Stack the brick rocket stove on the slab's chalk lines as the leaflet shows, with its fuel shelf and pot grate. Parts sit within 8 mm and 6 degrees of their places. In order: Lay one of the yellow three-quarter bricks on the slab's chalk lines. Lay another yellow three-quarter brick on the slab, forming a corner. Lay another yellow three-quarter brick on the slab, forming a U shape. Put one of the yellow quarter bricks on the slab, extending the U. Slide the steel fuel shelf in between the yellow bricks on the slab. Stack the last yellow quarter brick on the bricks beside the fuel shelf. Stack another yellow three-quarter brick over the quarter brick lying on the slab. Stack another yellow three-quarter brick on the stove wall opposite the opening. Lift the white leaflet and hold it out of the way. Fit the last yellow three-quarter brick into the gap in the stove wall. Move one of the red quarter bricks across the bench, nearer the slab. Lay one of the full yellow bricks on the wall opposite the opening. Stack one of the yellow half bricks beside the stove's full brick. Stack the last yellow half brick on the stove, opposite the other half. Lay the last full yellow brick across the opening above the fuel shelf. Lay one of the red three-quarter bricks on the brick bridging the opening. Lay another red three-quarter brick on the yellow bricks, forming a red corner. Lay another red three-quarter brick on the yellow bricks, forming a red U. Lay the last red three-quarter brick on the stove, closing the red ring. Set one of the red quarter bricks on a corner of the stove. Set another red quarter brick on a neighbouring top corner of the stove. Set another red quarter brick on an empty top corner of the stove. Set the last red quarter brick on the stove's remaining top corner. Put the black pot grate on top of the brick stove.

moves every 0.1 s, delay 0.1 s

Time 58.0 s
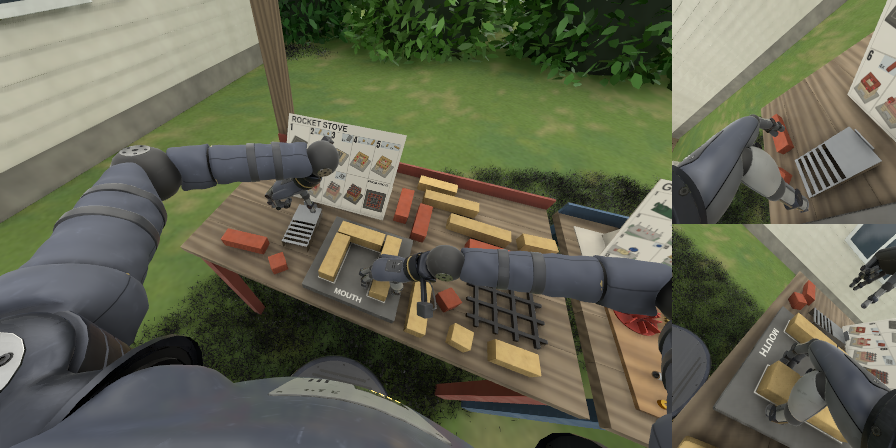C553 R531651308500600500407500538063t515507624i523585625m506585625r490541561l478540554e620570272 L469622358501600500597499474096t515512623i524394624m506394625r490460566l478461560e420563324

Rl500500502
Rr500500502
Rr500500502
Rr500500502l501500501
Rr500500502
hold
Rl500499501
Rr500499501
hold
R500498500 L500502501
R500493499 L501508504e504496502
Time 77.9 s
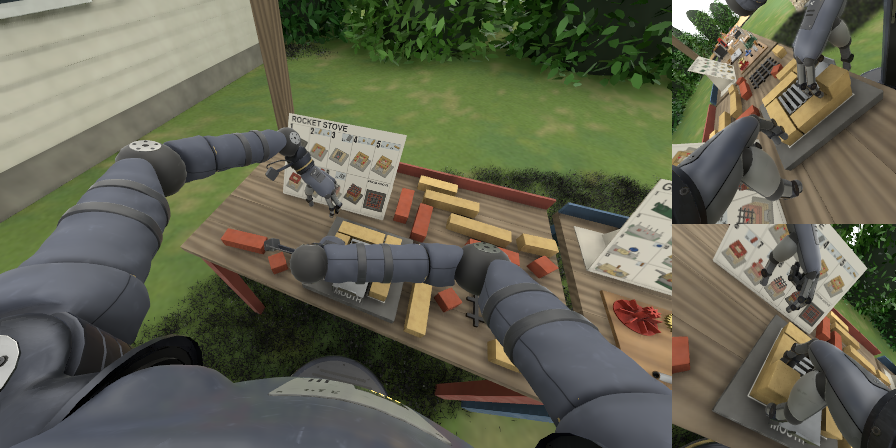C554 R495641323500600500539500592063t515508624i523586625m507586626r490542559l478541554e566592294 L489635368500600500412500548065t515493624i524413626m507413625r490460566l479461560e423562325

R500494500t500501500i500499500r500501503l500500503
R501486501r500500502l500500502
R506478503t500501500r500500502
R514474506r500498503l501499502
R526474512t500506500i500497500m500497499r500499501
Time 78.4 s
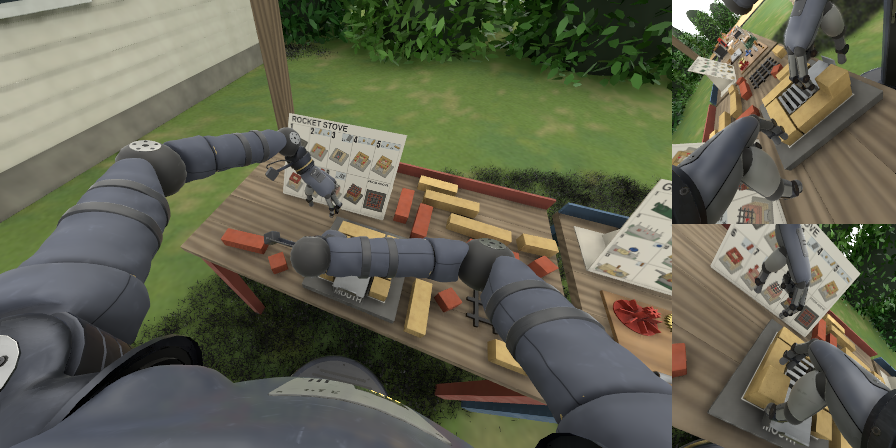C554 R497634324500600500539500592062t515508624i524585625m507585626r490541564l478539558e567590295 L490635368500600500412500548065t515493624i524413626m507413625r490460566l479461560e423562325

R536477517t500502500i500498500m500498500r500499502e534482501
R547486522t500508500i500496500m500496500r500500499e543483496
R555495525t500499500i500501500m500501500r500500501e549487488
R558502527i500501500m500501500e549489483
R559505528500501500500i500501500e544489481 L501500499
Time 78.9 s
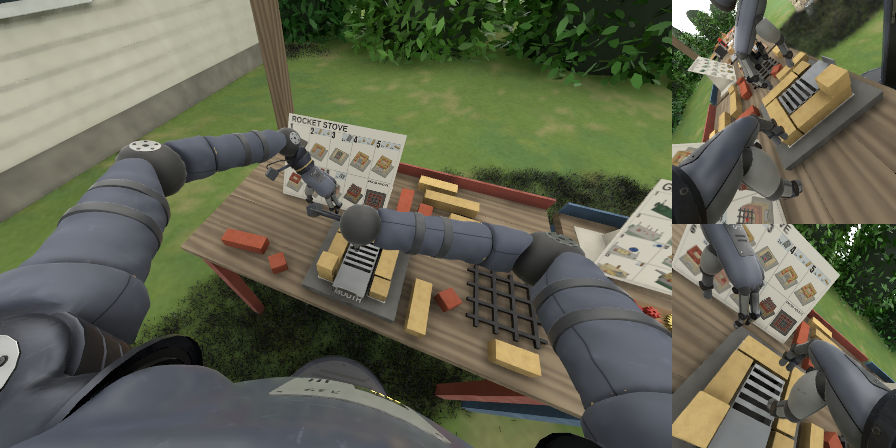C554 R521626335500600500539500592054t515513624i524582625m506582625r490540566l479539559e587583293 L489635368500600500412500548065t515493624i524413626m507413625r490460566l479461560e423562325

R559508527e541492478 L505499495
R558509527e537492477 L511498489500499500500
R558511527e531493478 L520496480
R558513527e525494480 L529494470500498500500
R558516526 L538494461500498500500
